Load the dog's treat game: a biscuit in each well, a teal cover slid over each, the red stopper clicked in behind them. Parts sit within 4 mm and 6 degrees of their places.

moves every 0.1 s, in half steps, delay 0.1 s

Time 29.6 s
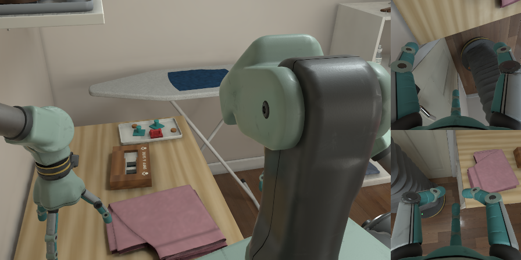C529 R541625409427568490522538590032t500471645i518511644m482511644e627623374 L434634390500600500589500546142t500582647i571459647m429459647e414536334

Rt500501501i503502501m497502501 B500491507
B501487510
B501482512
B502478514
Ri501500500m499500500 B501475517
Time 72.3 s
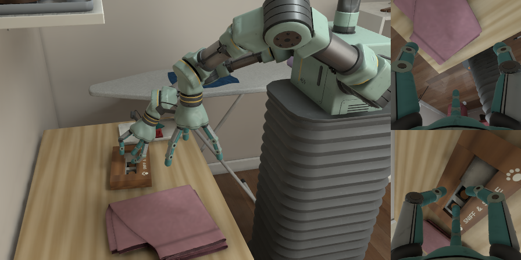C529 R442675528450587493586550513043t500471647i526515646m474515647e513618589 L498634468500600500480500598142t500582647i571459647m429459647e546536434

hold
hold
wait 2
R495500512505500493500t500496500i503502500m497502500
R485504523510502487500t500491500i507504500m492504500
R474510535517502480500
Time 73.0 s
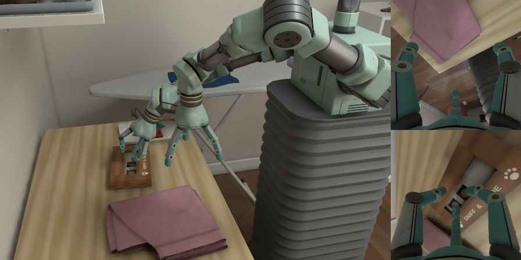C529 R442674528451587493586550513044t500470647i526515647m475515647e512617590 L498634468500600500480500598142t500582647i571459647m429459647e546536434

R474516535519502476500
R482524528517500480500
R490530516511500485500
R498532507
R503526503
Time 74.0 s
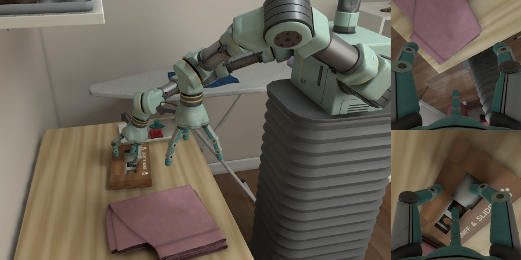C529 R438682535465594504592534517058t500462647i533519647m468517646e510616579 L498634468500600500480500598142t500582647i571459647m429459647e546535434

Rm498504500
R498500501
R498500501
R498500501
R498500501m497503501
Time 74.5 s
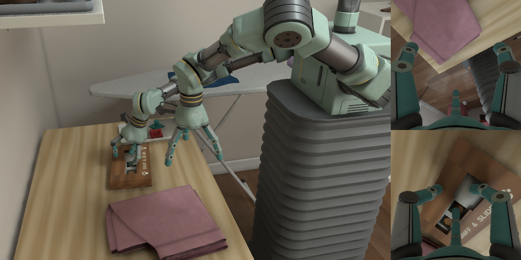C529 R437682535465594504592534517059t500462647i533519647m468519646e510616579 L498634468500600500480500598142t500582647i571459647m429459647e546536434

hold
R498500501m497502502
Rm497501502
R500498503
R500488503m497500502
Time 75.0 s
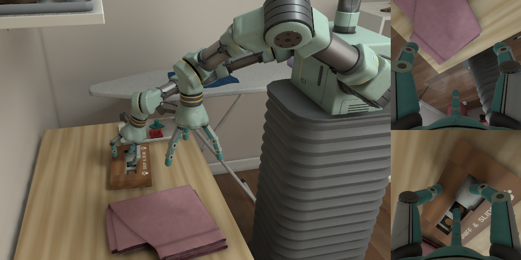C529 R436681535465594504592534517060t500462647i533519647m468520646e510615578 L498634468500600500480500598142t500582647i571459647m429459647e546536434

R501474502
R503454500
R503442500m501499499
R504452502
R504472502m502499499
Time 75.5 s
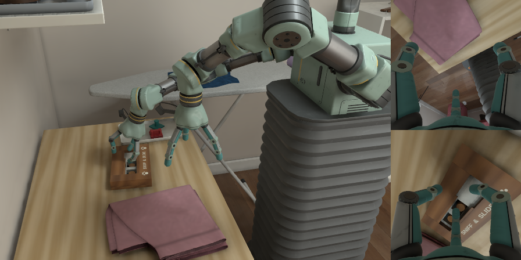C529 R436676535465593504592534517061t500462647i533519647m465520648e509613580 L497634468500600500480500598142t500582647i571459647m429459647e546536434

hold
hold
hold
hold
hold
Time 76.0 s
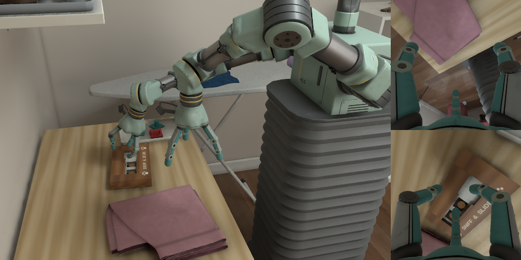C529 R436673535465593504592534517060t500462647i533519647m467519647e509612580 L498634468500600500480500598142t500582647i571459647m429459647e546535434

hold
R504496502
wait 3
R507480512t500505500i496498500m504497500
R510466528498502504500m505497500
R516460557498504510500t500505500i496498500m505497500e506486576
R524468584494506515500t500505500i496498500m505497500
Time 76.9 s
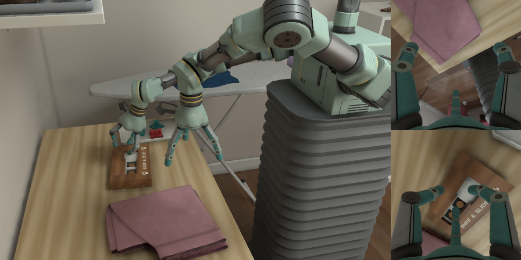C529 R436670538464593504592535517052t500467647i530517647m470517647e509611583 L498634468500600500480500598142t500582647i571459647m429459647e546535434

R530480611493506519500t500505500i496498500m505497500
R536490627489506525500t500501500i499499500m501499500
R539496637489508527500t500508497i490494496m511494496
R540502638489508530500t500501500i498499500m501500500
R540506638490508532500t500507498i492496498m509495497
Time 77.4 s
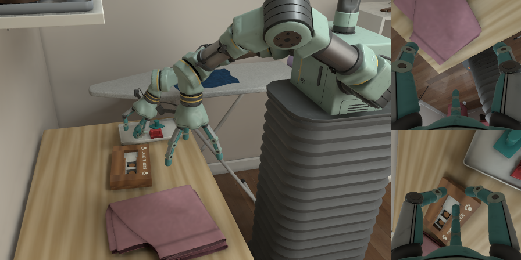C529 R442667561449586501586550510035t500474645i522513645m479512645e517611610 L498634468500600500480500598142t500582647i571459647m429459647e546536434

R539510637490508532500t500497501i503502502m496502501
R537514631492506530500
R530518623493506526500
R517528601495504519500
R502534577497502513500
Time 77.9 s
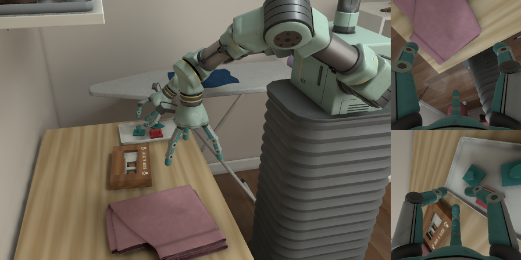C529 R449670588432574499574568502039t500472646i524514647m476514646e536612636 L498634468500600500480500598142t500582647i571459647m429459647e546536434

R495528544
hold
hold
hold
hold
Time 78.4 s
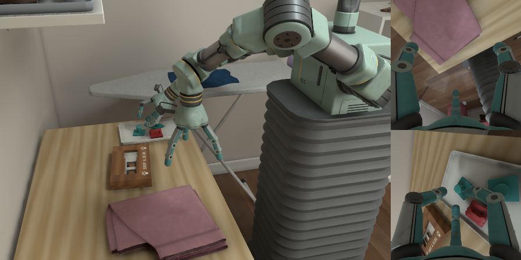C529 R448675596430571499571570501040t500472646i524514647m476514646e541613641 L497634468500600500480500598142t500582647i571459647m429459647e546536434

hold
hold
R500498497
hold
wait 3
R490510498
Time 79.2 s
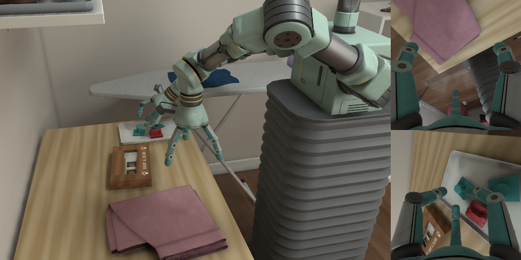C529 R448675596430571499571570501040t500472646i524514647m476514646e541613641 L498634468500600500480500598142t500582647i571459647m429459647e546536434

R476524496500500503500
R465536495
R465538495
R471532496
R477524498
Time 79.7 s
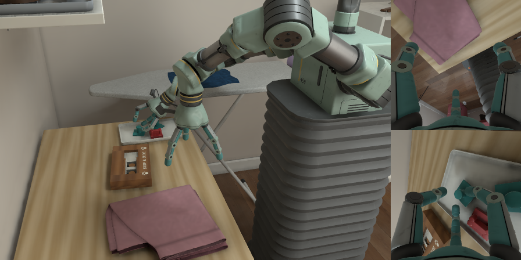C529 R442681596429570499570571501040t500472646i524514647m476514646e538616637 L497634468500600500480500598142t500582647i571459647m429459647e546536434

hold
hold
R502498499
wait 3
Ri497498501m503498501
hold
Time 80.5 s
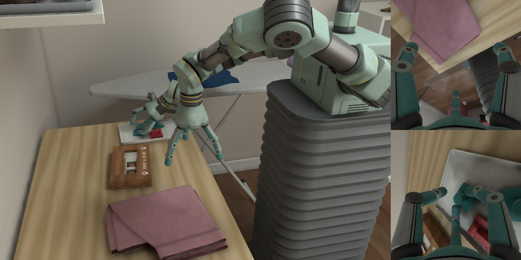C529 R439684596429570499570571501040t500472646i524514647m476514646e537618634 L498634468500600500480500598142t500582647i571459647m429459647e546536434

hold
Ri497498501m503498501
Ri497498501m503499501
Rm503499501
Ri496498500m503498500
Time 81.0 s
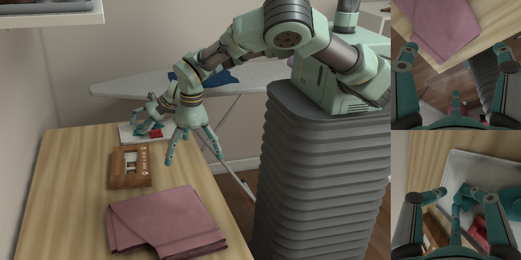C529 R439684596429570499570571501034t500472646i520512648m480511648e537618634 L498634468500600500480500598142t500582647i571459647m429459647e546536434

Ri496498499m503498500
Ri495497499m504498500
Ri495497499m504498500
Rm504498499
Ri495498499m505498499
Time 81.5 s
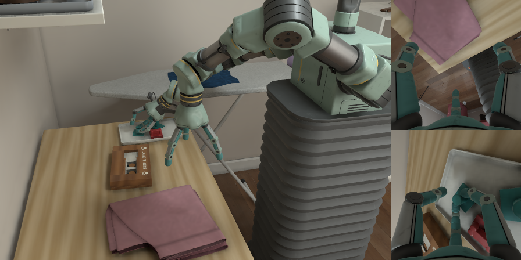C529 R439684596429570499570571501028t500472646i516509648m483509649e537618634 L498634468500600500480500598142t500582647i571459647m429459647e546536434

Ri494498499m506498499
hold
R503488497
R506472498
R508452491
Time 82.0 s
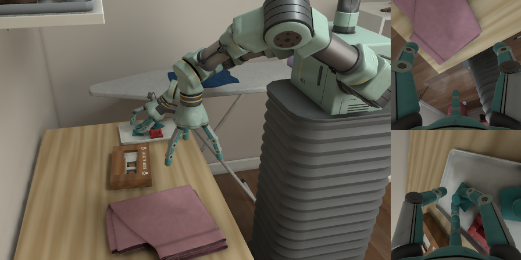C529 R440683595429570499570571501027t500472646i516508649m483508649e537618634 L498634468500600500480500598142t500582647i571459647m429459647e546536434

R509436479
R510434455500498500500
R508440428500496500500
R505452400500492500500
R502464381500492500500
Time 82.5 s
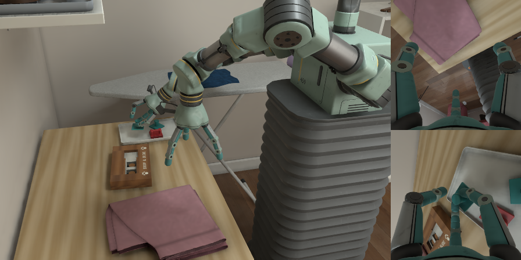C529 R441672588429570498570571502027t500472646i516508649m483508649e536615635 L498634468500600500480500598142t500582647i571459647m429459647e546536434

R499474371500490500500
R499482368500490500500
R500486369500490500500
R502492371500490500500
R501496379500492500500
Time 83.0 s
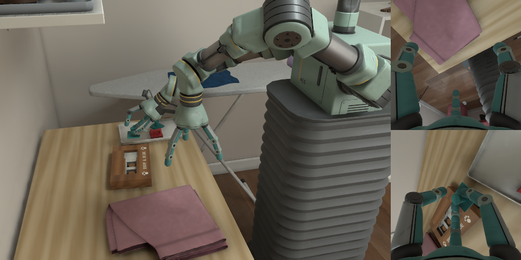C529 R440668562429570493570571507027t500472646i516508649m483508649e527618623 L498634468500600500480500598142t500582647i571459647m429459647e546536434

R500504391500494500500
R502512412500496500500
R503524435
R504526461501498502500
hold
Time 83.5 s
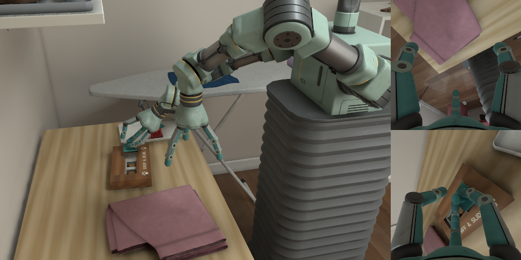C529 R440671542430571490570571509027t500472646i516508649m483508649e520622608 L498634468500600500480500598142t500582647i571459647m429459647e546536434

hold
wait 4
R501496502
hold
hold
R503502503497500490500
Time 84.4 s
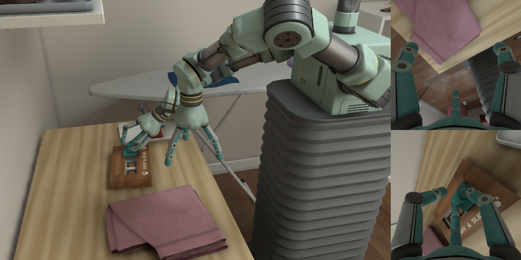C529 R440673541430570490570571510027t500472646i516508649m483508649e520623606 L498634468500600500480500598142t500582647i571459647m429459647e546536434

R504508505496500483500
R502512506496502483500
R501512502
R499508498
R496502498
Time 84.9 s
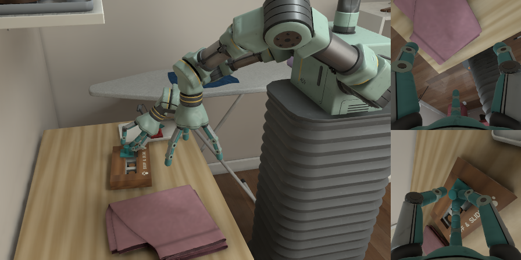C529 R440675542435576489575565508021t500472646i511507648m488507648e519622605 L498634468500600500480500598142t500582647i571459647m429459647e546536434

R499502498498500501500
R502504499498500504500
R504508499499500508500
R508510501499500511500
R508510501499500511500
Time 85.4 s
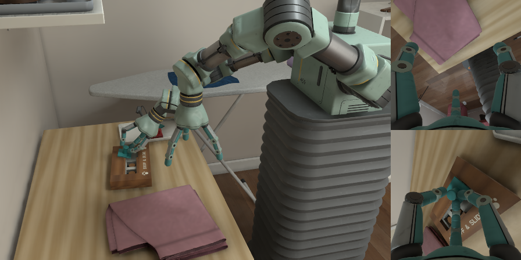C529 R439676542434575489574567508020t500472646i510507648m489507648e520623605 L498634468500600500480500598142t500582647i571459647m429459647e546536434

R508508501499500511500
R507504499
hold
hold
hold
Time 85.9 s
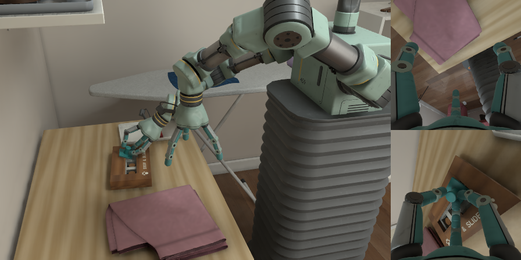C529 R440678542430570488570571507020t500472646i510507648m489507648e522626606 L498634468500600500480500598142t500582647i571459647m429459647e546536434

hold
R503496500i514507499m487507499
R503494500
R503490500
hold
R499490498499498506500
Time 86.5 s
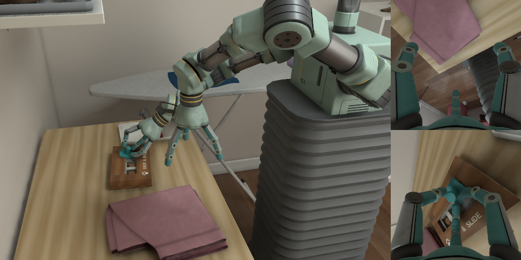C529 R440678542430570488570571507037t500472646i522512647m478513647e522626606 L498634468500600500480500598142t500582647i571459647m429459647e546536434

R495492497499496511500
R492492496500496516500
R492492496498496517500
R492494496498496517500
R492494496500496516500
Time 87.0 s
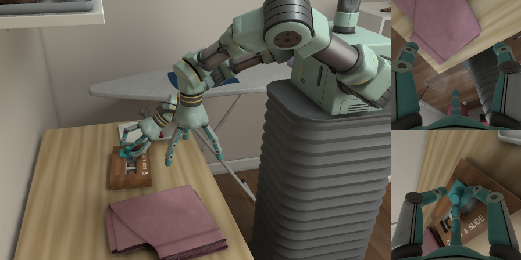C529 R438677542425565487565576508040t500472646i524514647m476514647e523627607 L498634468500600500480500598142t500582647i571459647m429459647e546536434

hold
hold
hold
hold
Ri497499501m503498501
hold
